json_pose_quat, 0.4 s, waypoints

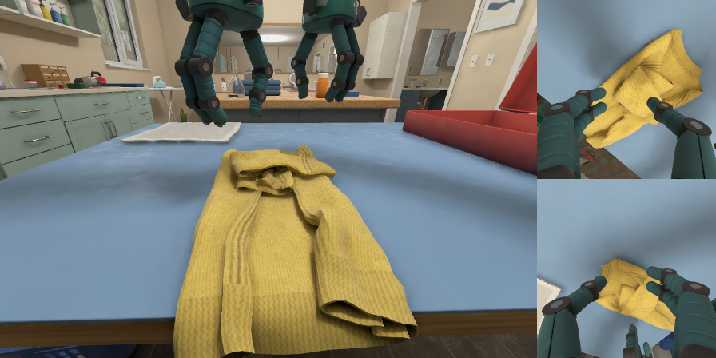R 586 -86 123, -1 3 -100, -81 -58 -1, 55, tips 0 -37 145, 12 36 147, -12 35 146. L 474 42 105, 0 0 -100, 79 -62 0, 56, tips 0 37 145, 12 -36 146, -12 -35 147. Base. Head 0 24. Camera 187 0 134, 91 0 -41, 0 -100 0
{"right": {"position": [0.586, -0.086, 0.123], "rotation": [0.011, -0.889, 0.458, 0.014], "gripper": 0.055, "thumb": [0.000, -0.037, 0.145], "index": [0.012, 0.036, 0.147], "middle": [-0.012, 0.035, 0.146]}, "left": {"position": [0.474, 0.042, 0.105], "rotation": [0.000, -0.899, -0.437, 0.002], "gripper": 0.056, "thumb": [0.000, 0.037, 0.145], "index": [0.012, -0.036, 0.146], "middle": [-0.012, -0.035, 0.147]}, "base": [0.000, 0.000, 0.000], "head": [0.000, 0.419]}

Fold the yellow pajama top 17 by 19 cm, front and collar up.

{"right": {"position": [0.587, -0.065, 0.098], "rotation": [0.020, -0.774, 0.633, 0.023], "middle": [-0.012, 0.036, 0.146]}, "left": {"position": [0.550, 0.057, 0.093], "rotation": [-0.017, -0.779, -0.627, 0.016], "gripper": 0.057, "middle": [-0.012, -0.036, 0.147]}, "head": [-0.001, 0.418]}
